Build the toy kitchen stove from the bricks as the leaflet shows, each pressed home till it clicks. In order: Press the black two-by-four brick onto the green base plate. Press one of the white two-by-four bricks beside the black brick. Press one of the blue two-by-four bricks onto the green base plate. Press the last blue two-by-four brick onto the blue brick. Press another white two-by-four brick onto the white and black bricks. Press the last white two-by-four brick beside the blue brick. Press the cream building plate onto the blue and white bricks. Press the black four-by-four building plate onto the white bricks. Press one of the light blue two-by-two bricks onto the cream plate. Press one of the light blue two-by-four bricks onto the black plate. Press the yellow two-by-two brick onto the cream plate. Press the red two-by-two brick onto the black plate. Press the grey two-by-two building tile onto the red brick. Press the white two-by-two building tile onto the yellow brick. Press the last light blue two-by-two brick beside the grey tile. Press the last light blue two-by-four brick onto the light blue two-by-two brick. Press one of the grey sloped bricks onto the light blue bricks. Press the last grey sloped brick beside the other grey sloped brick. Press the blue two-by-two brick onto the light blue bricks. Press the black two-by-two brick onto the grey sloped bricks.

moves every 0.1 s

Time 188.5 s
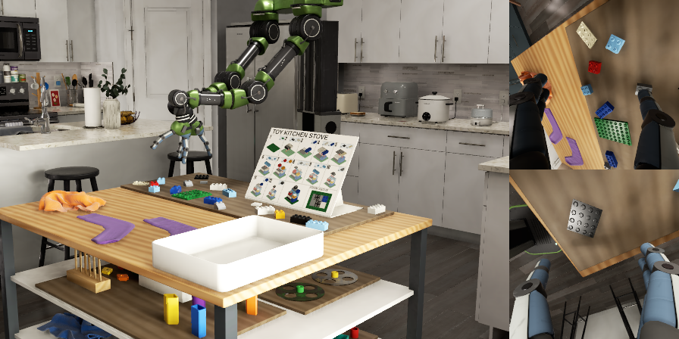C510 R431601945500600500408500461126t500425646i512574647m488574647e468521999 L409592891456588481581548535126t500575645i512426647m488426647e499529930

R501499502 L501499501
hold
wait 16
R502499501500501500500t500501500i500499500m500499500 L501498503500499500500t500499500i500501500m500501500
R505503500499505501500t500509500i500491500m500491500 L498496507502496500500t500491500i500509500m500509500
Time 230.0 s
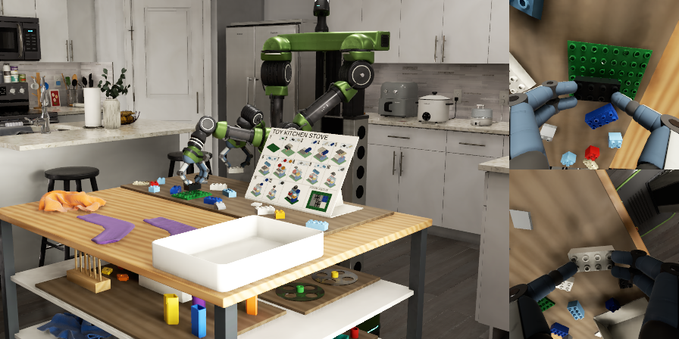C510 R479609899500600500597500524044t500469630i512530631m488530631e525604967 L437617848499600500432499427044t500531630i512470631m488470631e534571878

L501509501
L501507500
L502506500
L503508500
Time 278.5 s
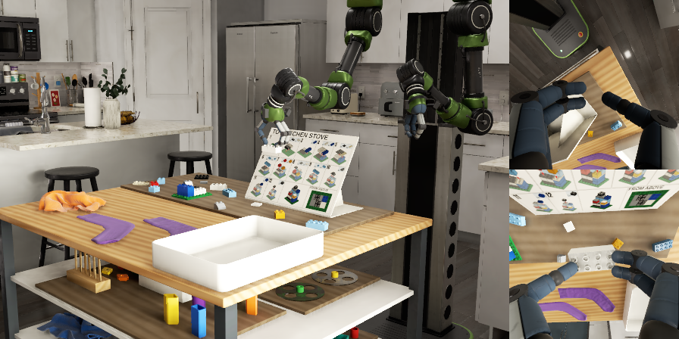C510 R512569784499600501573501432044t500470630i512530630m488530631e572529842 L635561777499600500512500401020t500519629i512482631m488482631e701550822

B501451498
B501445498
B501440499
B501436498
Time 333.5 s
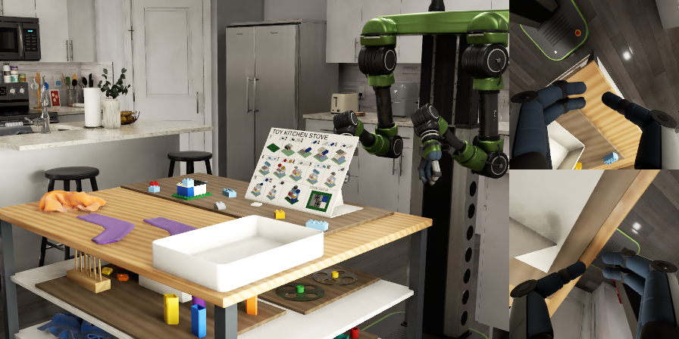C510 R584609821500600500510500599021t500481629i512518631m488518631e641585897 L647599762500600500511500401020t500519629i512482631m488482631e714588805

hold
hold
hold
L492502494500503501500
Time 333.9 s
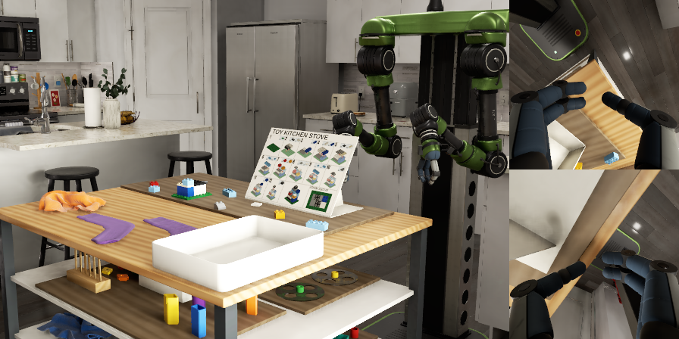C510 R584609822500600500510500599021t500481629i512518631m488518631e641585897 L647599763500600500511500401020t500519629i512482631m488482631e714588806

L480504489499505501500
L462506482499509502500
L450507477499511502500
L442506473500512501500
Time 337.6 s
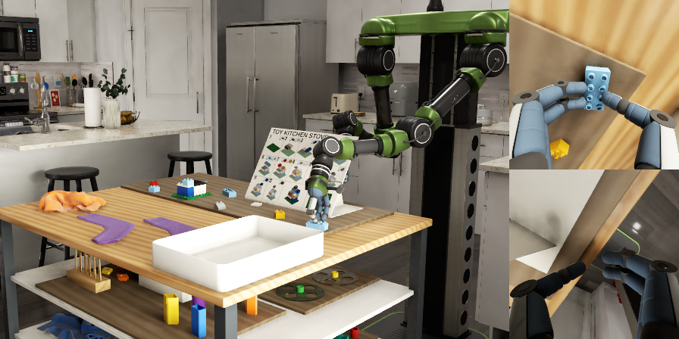C510 R584609822500600500510500599021t500481629i512518631m488518631e641585898 L547622723500600500453499412017t500517630i512483631m488484631e635555773

Lt500495500i500506500m500505500
Li500503500m500501500
Lt500496497i500503498m500503498
Lt500493495i500505496m500505496
Lt500490494i500507496m500507496
Lt500491494
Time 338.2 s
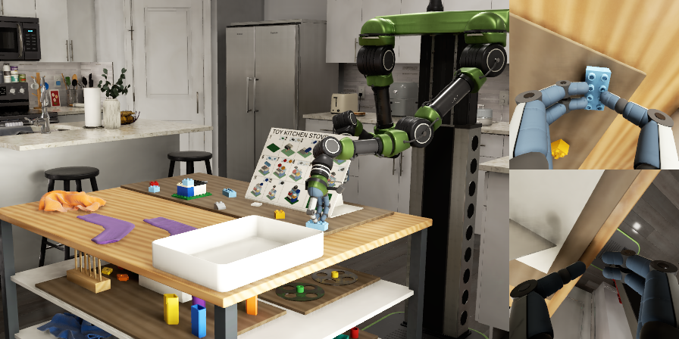C510 R584609822500600500510500599021t500481629i512518631m488518631e641585898 L547622723500600500453499412015t500516630i512485631m488485631e635555773

hold
hold
L501496501
L501493501
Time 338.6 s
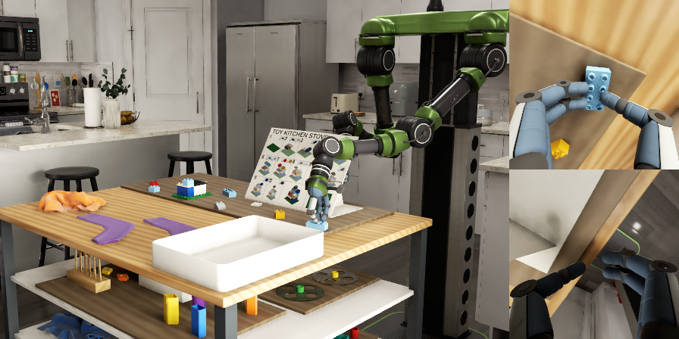C510 R584609822500600500510500599021t500481629i512518631m488518631e641585898 L547622723500600500453499412015t500516630i512485631m488485631e635555773

L501489501
L502486500
L502479500
L502475500
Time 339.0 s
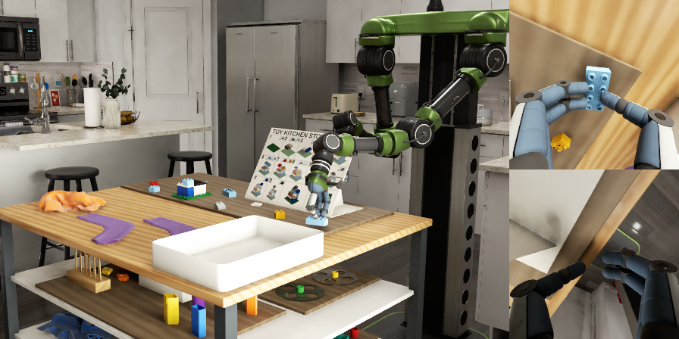C510 R584609822500600500510500599021t500481629i512518631m488518631e641585898 L547618723500600499453499412015t500516630i512485631m488485631e636556773

L501480500
L501489501
hold
hold
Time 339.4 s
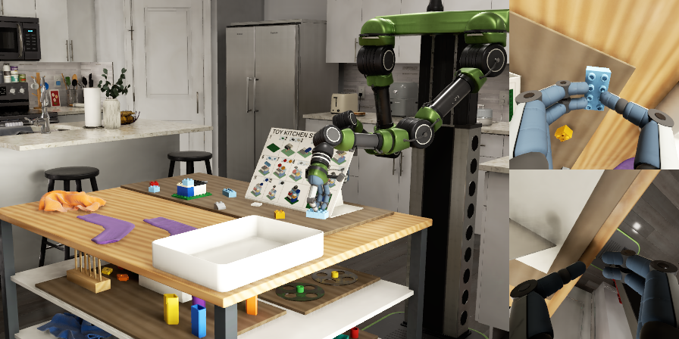C510 R584609822500600500510500599021t500481629i512518631m488518631e641585898 L547613723500600500453499412015t500516630i512485631m488485631e636556773

hold
hold
R501496500e499497499 L502496500e500496499
R501490500e499491499 L502490500e500490499
R501482500e499483499 L502482500e499482499
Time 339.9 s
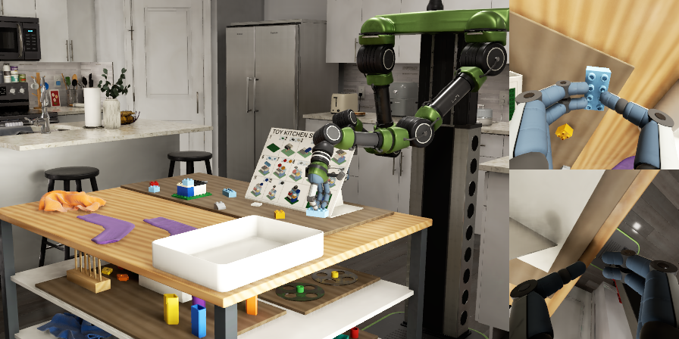C510 R584607822500600500510500599021t500481629i512518631m488518631e641584897 L547611723500600500453499412015t500516630i512485631m488485631e636555773

R502475501e499478499 L501474500e499476499
R502469501e497476497 L501468501e499473499
R501470501e498475497 L501469501e499473499
R501470500e498475497 L501470501e499473499
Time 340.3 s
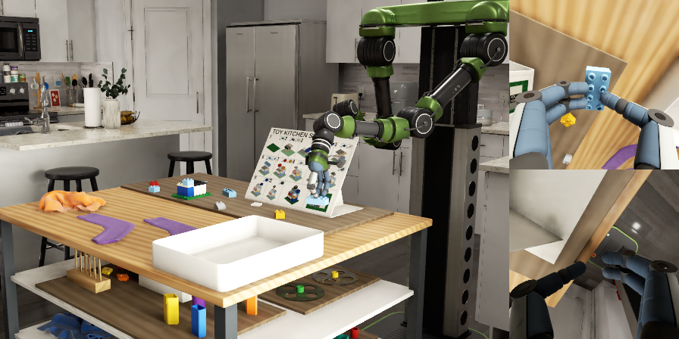C510 R584597822500600500510500599021t500481629i512518631m488518631e640576897 L547601723500600500453499412015t500516630i512485631m488485631e636547773

R501474500e499475499 L502474500e499473499
R501474500e499475499 L501474500e499473499
R501474500e499475499 L502474500e499473499
R501474500e499474499 L501473500e499473499
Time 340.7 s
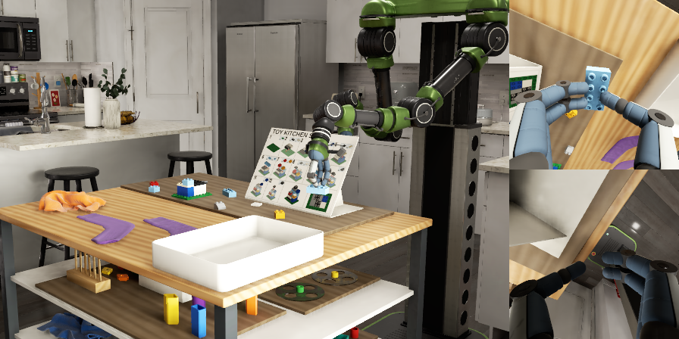C510 R584588822500600500510500599021t500481629i512518631m488518631e640567897 L547592723500600500453499412015t500516630i512485631m488485631e636538773

R501474500e499474499 L502473501e499473499
R501473501e499474499 L501473501e499472499
R501473501e499474499 L501473501e499473499
R502474501e499474499 L501474500e499473499
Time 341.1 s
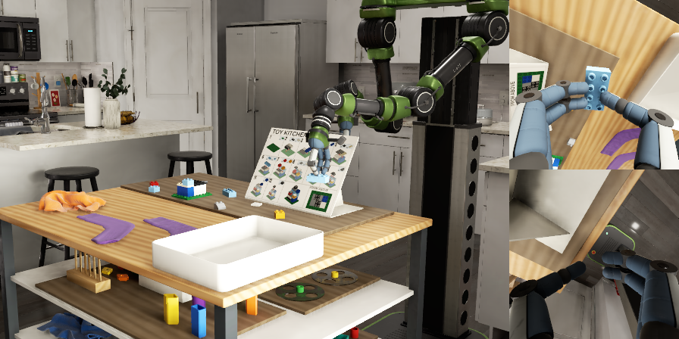C510 R584579822500600500510500599021t500481629i512518631m488518631e640558897 L547583723500600500453499412015t500516630i512485631m488485631e636529773

R502475500e499475499 L502474500e499473499
R502476500e500474500 L502476500e499473499
R501480500e501473501 L502480500e499473499
R501487500e501481501 L502487501e499480499
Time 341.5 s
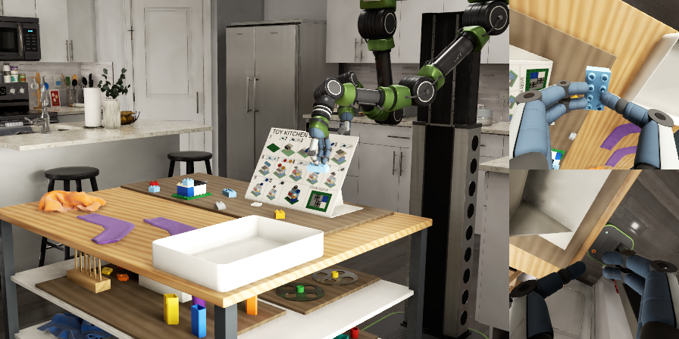C510 R584572822500600500510500599021t500481629i512518631m488518631e641549897 L547575723500600500453499412015t500516630i512485631m488485631e636520773

hold
L501497501
hold
hold
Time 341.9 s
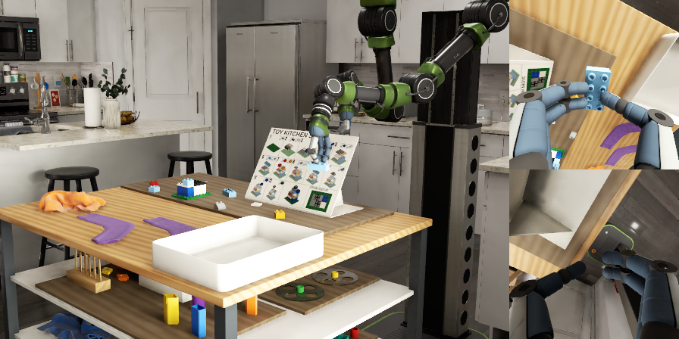C510 R584571822500600500510500599021t500481629i512518631m488518631e641547898 L547574723500600500453499412015t500516630i512485631m488485631e636518773

B499497497
B497490489
R501499502 B494480477
B491469465
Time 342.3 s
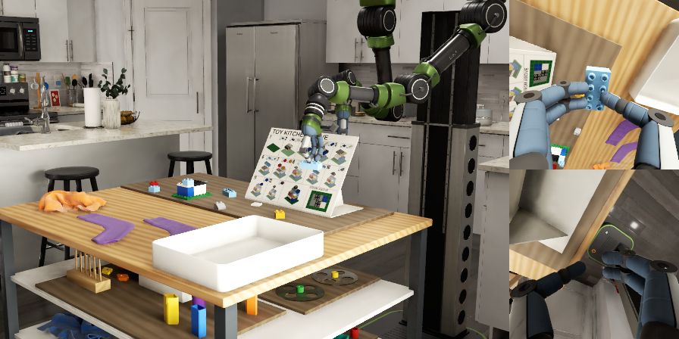C510 R580571829500600501515499599021t500481629i512518631m488518631e640547902 L540575732499600500449500414015t500516630i512485631m488485631e631518778

B487460454
B484452445
B482446438
B480442433
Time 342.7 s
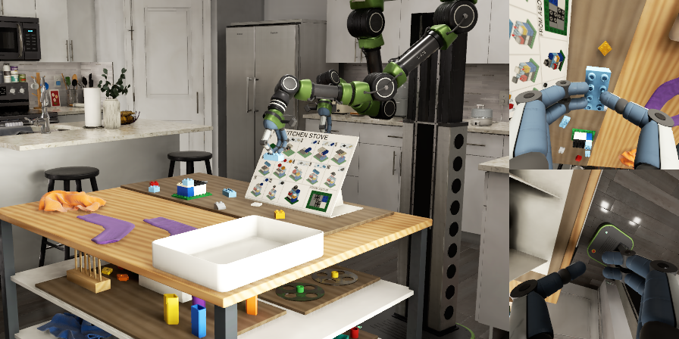C510 R567571867500600500531500595021t500481629i512518631m488518631e640547925 L511574778500600500435500424015t500516630i512485631m488485631e611518804

B479440430
B479440429
B479442431
Lt500494497i500506497m500505497 B480446436
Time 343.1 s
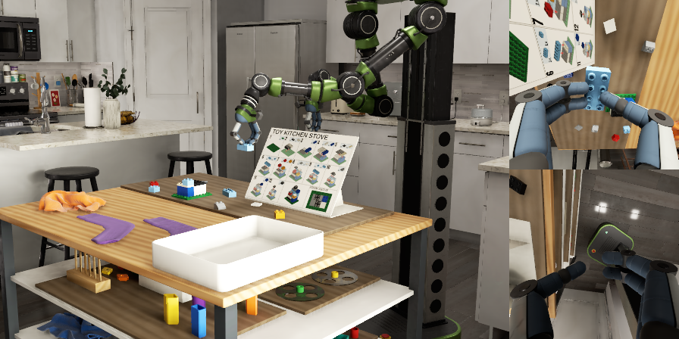C510 R561571913500600500549500587021t500481629i512518631m488518631e644547956 L488574837500600500421499439015t500516629i512485631m488485631e591518842

B483451442
B486458450
B489466460
B493476472
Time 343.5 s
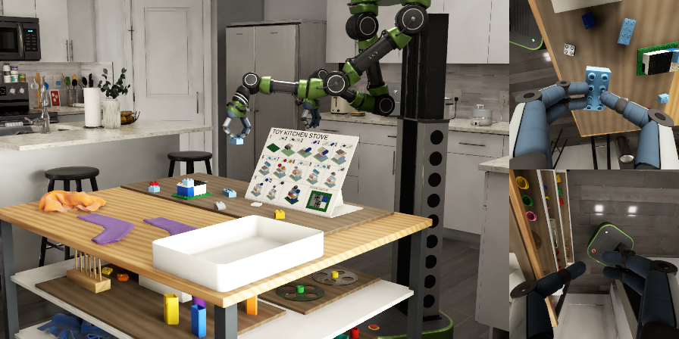C510 R563571944500600499561500579021t500481629i512518631m488518631e651547977 L480574879500600499413499450015t500516630i512485631m488485631e582518872

B496486484
B501495492
B508497489
B518493477
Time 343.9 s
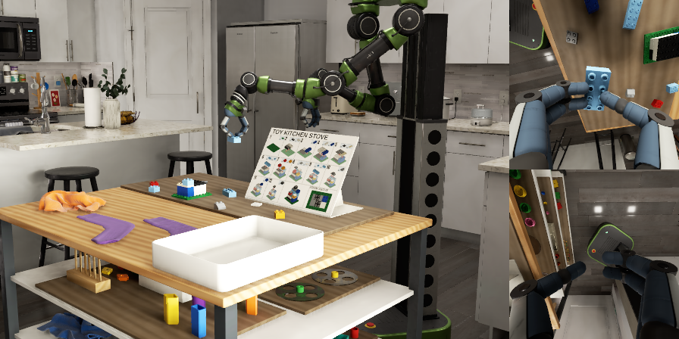C510 R562571949500600500564500577021t500481629i512518631m488518631e651547981 L477574887499600500412499453015t500516630i512485631m488485631e578518879

B528487463
B536483452
B543479442
B548475434
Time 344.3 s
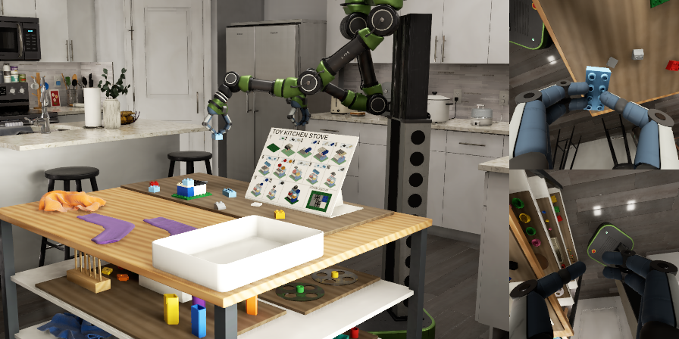C510 R549571967500600500575500567021t500481629i512518631m488518631e644547984 L456574919499600500406499467015t500516630i512485631m488485631e558518893

B552474429
B553473427
B553474427
B551475429
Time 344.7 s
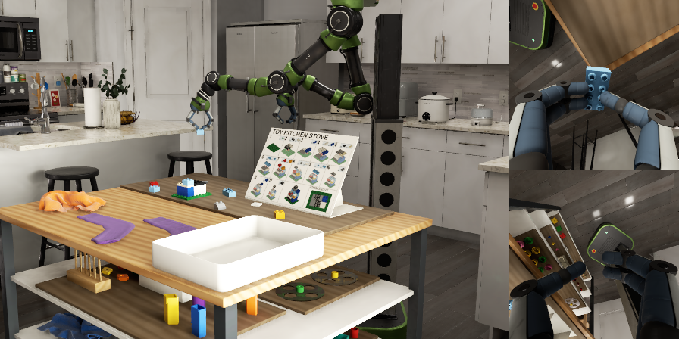C510 R536571996500600500587500549021t500481629i512518631m488518631e633547992 L435574969500600500401500488015t500516630i512485631m488485631e530518922

B547477435
B542479443
B535483453
B526488464
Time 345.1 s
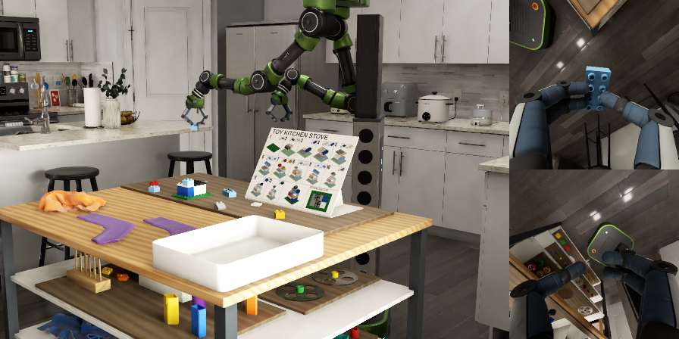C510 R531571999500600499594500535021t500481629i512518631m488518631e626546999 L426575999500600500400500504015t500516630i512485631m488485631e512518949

B516493477
B507497490
hold
hold
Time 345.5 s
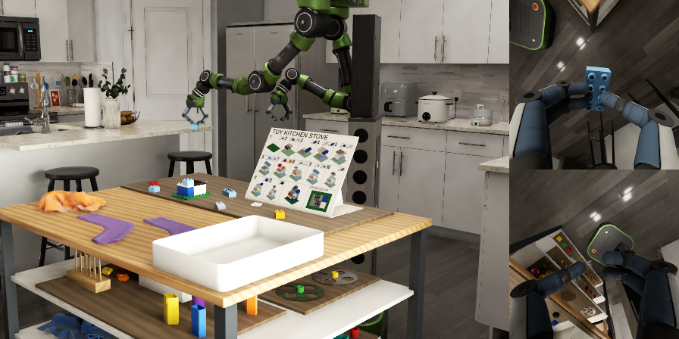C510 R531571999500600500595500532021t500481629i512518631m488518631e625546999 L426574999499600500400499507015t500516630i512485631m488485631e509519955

hold
hold
hold
hold
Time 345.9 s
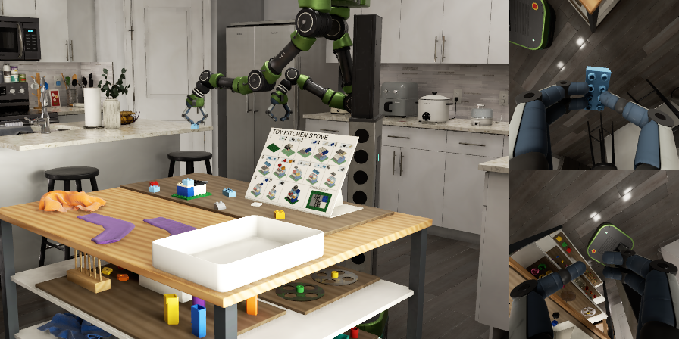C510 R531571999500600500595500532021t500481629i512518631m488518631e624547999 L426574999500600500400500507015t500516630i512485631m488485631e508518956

L501499499
hold
hold
L503500486500495500500
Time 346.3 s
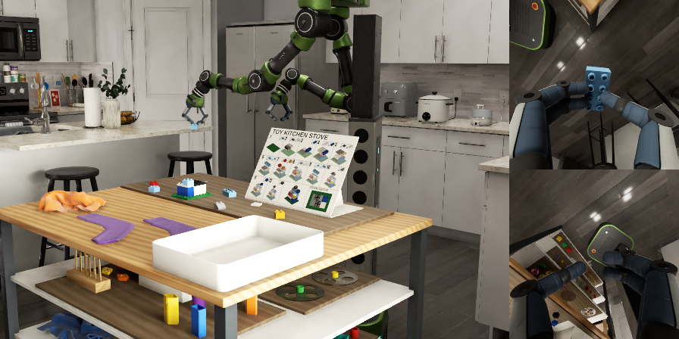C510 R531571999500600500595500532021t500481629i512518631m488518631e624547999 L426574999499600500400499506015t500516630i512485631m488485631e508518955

L503503474500490500500
L505507455500482500500
L507508441500476500500
L508510431500473500500
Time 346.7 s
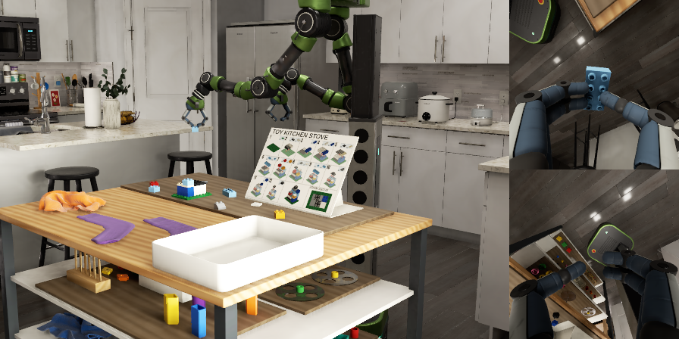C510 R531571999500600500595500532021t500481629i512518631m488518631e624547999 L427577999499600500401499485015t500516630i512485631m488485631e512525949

L509510429500472500500t500493497i500506497m500506498
L509510428500471500500t500492496m500506497
L509510429500471500500t500491495i500507496m500507497
L508511430500471500500
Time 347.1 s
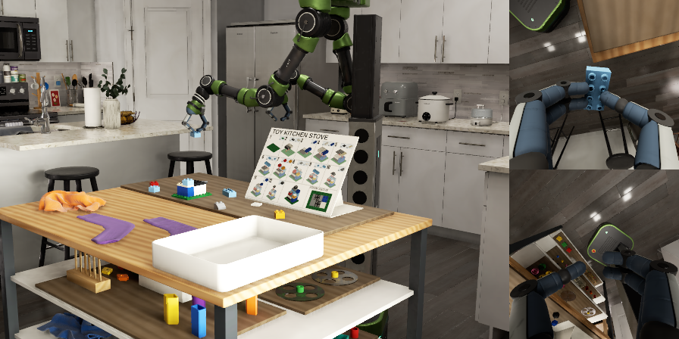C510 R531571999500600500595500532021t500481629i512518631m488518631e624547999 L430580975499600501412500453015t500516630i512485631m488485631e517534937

L509511430500472499500
L508511430499471499500
L509510429499471499500
L509510430499471500500
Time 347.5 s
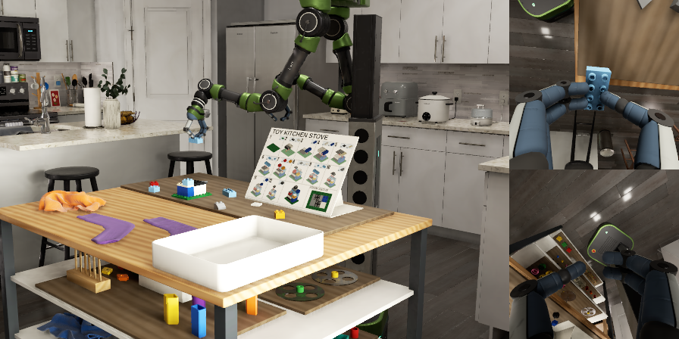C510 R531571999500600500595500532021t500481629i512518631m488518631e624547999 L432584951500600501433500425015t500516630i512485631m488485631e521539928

L509510430500472500500
L509510430500472500500t500492496i500506497m500506498
L508510430499472500500m500505498
L509511430499471499500t500493497i500505498
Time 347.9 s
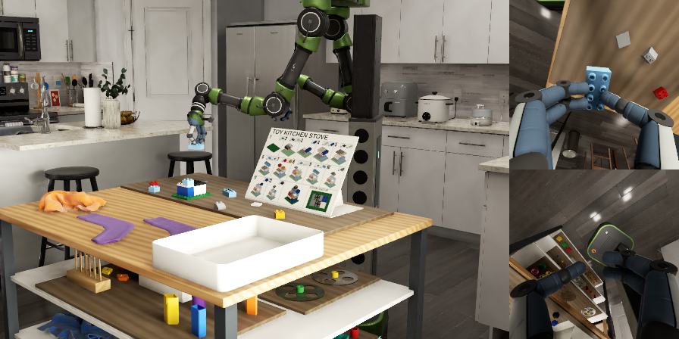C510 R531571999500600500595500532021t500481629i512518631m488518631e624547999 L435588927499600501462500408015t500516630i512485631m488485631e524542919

L509510430499471499500
L509510430500471500500t500493496i500505497
L509510430499472500500
L509510430499472500500
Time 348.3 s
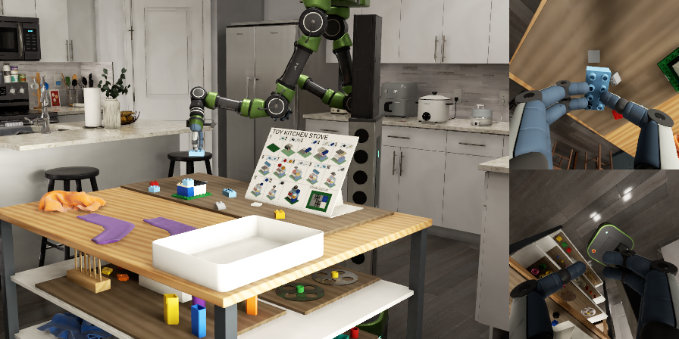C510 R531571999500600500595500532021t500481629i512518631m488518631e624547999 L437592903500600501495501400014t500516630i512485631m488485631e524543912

L509510430499472500500
L509510430500471500500
L509511430500471500500
L509510430500471500500
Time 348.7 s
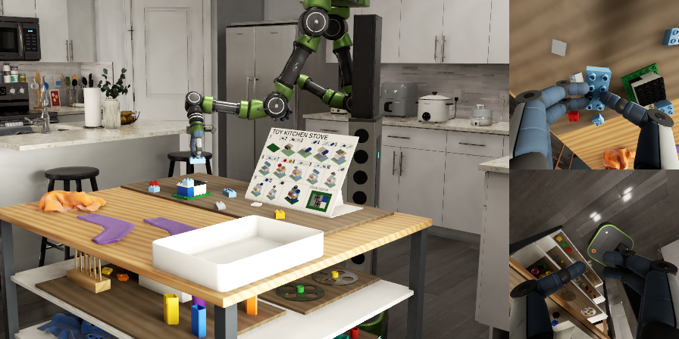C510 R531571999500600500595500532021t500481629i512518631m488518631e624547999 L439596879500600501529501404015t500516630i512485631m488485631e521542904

L509510431499472500500t500492495i500506497
L509510431499472499500t500493496i500505497
L508509432499472499500
L508508440500475500500
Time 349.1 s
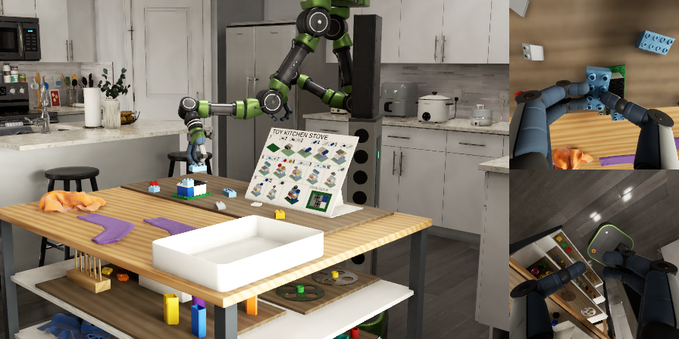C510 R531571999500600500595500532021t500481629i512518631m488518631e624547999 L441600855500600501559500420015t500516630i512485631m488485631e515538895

L507506451499480500500t500492496
L505504467499486500500t500493496
L503501480499491500500i500505498
L503500491
